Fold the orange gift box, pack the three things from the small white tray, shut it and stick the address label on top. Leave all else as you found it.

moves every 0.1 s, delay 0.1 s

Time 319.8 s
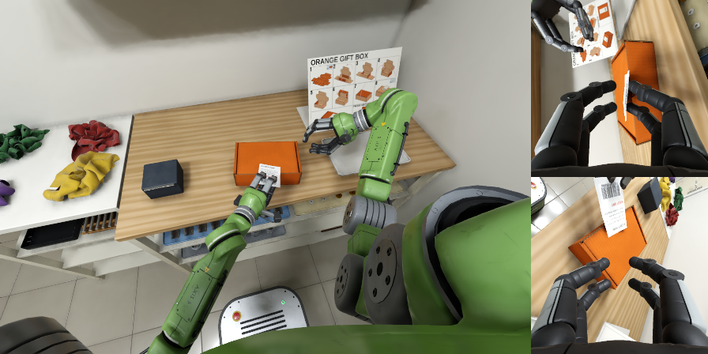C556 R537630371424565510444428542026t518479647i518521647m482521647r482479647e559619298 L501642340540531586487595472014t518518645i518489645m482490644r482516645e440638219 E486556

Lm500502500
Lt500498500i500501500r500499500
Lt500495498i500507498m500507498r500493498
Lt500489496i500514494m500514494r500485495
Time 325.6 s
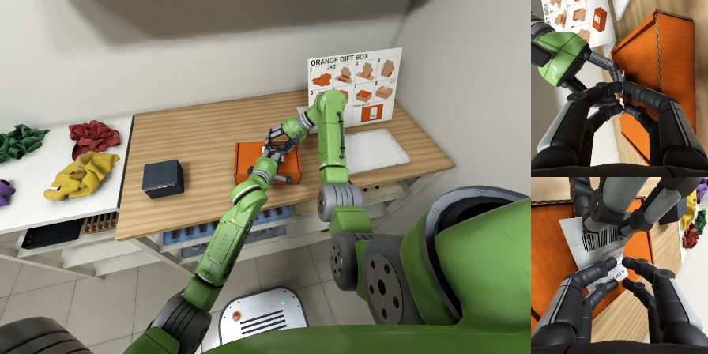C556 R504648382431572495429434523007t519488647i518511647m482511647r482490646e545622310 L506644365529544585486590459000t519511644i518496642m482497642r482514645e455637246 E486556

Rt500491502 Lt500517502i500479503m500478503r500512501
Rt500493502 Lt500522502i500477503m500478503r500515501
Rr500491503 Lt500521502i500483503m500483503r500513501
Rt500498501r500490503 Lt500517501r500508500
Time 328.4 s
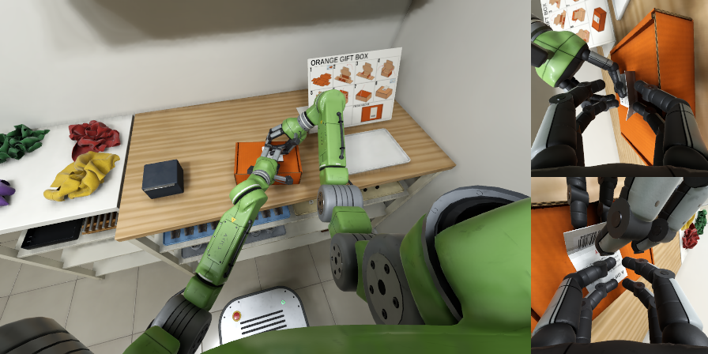C556 R504648382431572495429434522007t519488647i518511647m482511647r482490647e545622310 L506644366529544585486590459040t519528647i518472647m482472647r482529647e454637246 E486556

L500497488
L500497486
L499496481r500495498
Rr500484504 L498495476501501499500r500494497
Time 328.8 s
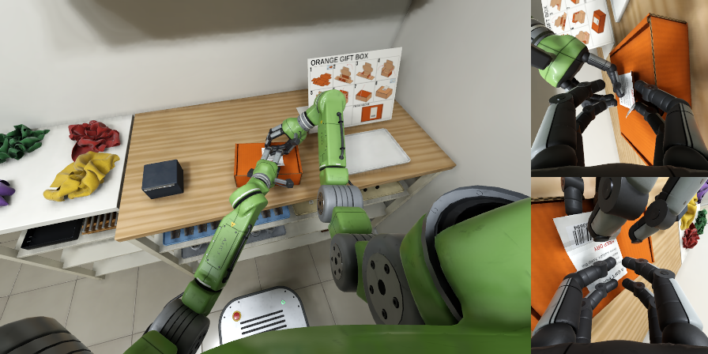C556 R504648382431572495429434523007t519488647i518511647m482511647r482489647e545622310 L506644360529544585486590459040t519528647i518472647m482472647r482532648e452638242 E486556

L497494473502502499500r500493497
L496493472502502499500r500491496
L493495471502504499500
L488496469503507499500
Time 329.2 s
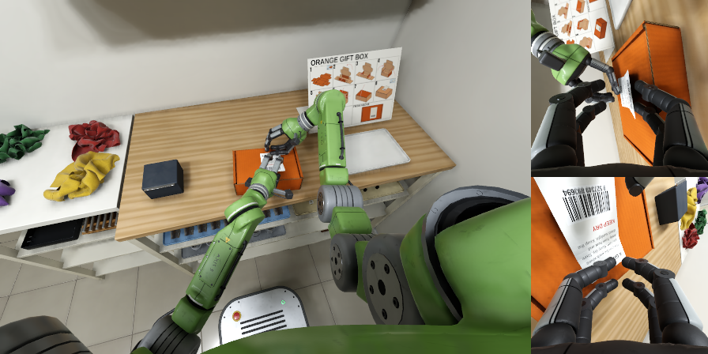C556 R504648382431572495429434523007t519488647i518511647m482511647r482490647e545622310 L506642351532541585486591462040t519528647i518472647m482472647r482528647e447638232 E486556

Rr500485503 L484496468504509499500
Rr500505498 L484496469505509498500r500499500
Rr500512497 L488496476504507498500
Rr500513497 L493498487r500500501
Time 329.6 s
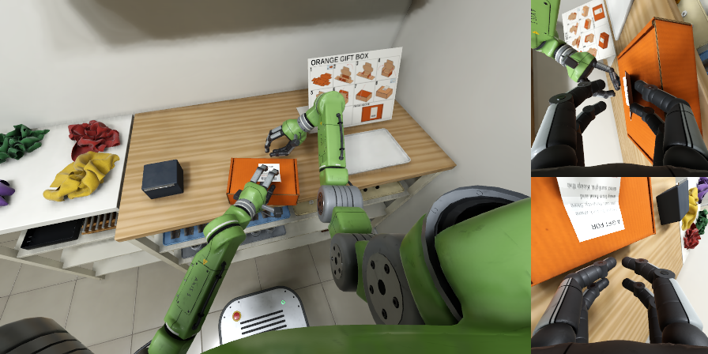C556 R504650381431572495429434523006t519489647i518511647m482511647r482478649e545622309 L500640338543535583483594469040t519528647i518472647m482472647r482525645e441637217 E486556

Rr500508498 Lr500501501
hold
Lr500502501
hold
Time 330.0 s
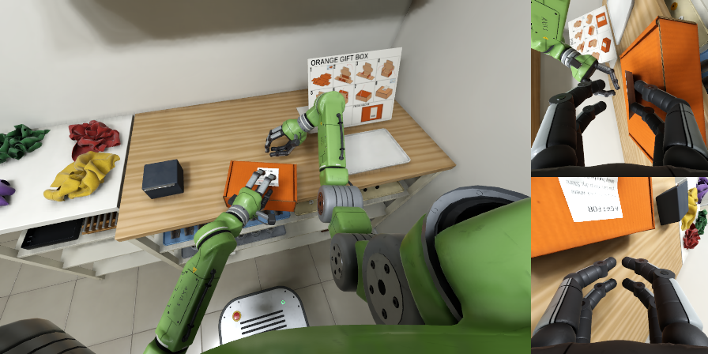C556 R504650381431572495429434523007t519489647i518511647m482511647r482488647e545622310 L499640337545534582483594470040t519528647i518472647m482472647r482526646e441637217 E486556

hold
Lr500501500
R500498498 Lr500501500
R501492498 Lr500502500
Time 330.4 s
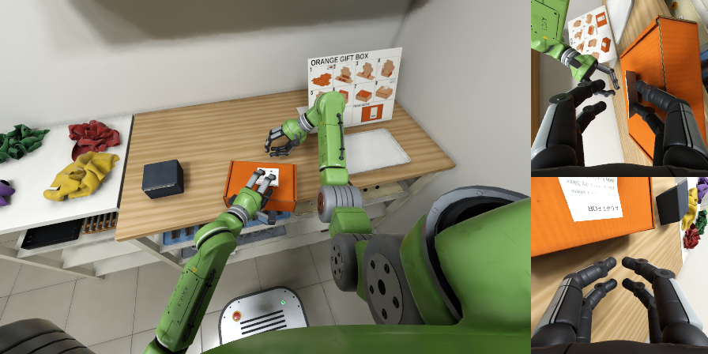C556 R504650381431572495429434523007t519489647i518511647m482511647r482488647e545622310 L499640337545534582483594470040t519528647i518472647m482472647r482527647e441637217 E486556

R502484497
R502480496
R502480494
R498487483503499498500
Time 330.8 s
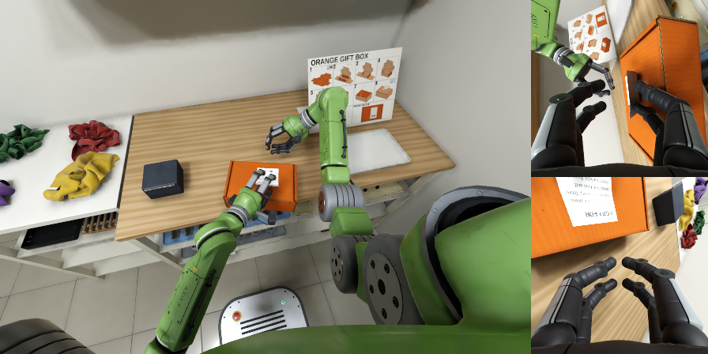C556 R505643380431572495429434523007t519489647i518511647m482511647r482488647e546620309 L499640337545534582483594470040t519528647i518472647m482472647r482529647e441637217 E486556

R493494472507498496500
R489499465508497494500
R489499463508496494500 L500499498r500499500
R490500463508495494500e493515469
